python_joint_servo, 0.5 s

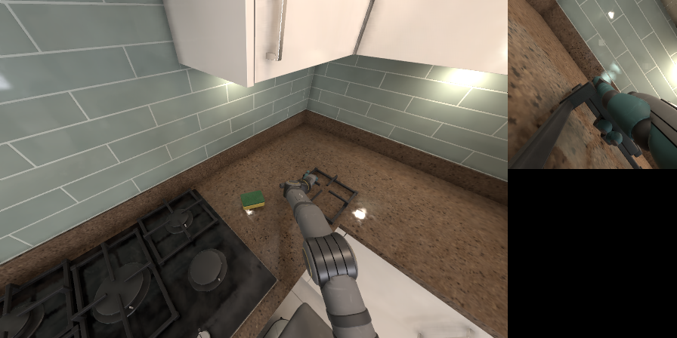R joints -59 63 -13 59 -72 43 102, 570 418 5, 47 -10 -88, 88 5 47, 0, tips 52 84 63, 19 44 67, 4 42 66. Torso joints 550. Base. Head 46 43. Camera -1 221 617, 51 53 -68, 72 -69 0
arm.servo_j([-1.025, 1.097, -0.228, 1.027, -1.252, 0.756, 1.782])
arm.gripper.move(0.000)
arm.move_thumb(0.052, 0.084, 0.063)
arm.move_index(0.019, 0.044, 0.067)
arm.move_middle(0.004, 0.042, 0.066)
torso.move(0.550)
base.move(0.000, 0.000, 0.000)
head.move(0.808, 0.749)

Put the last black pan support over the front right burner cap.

arm.servo_j([-1.007, 0.995, -0.181, 0.982, -1.180, 0.859, 1.531])
arm.move_thumb(0.055, 0.081, 0.067)
arm.move_index(0.019, 0.043, 0.065)
arm.move_middle(0.004, 0.042, 0.063)
head.move(0.809, 0.749)
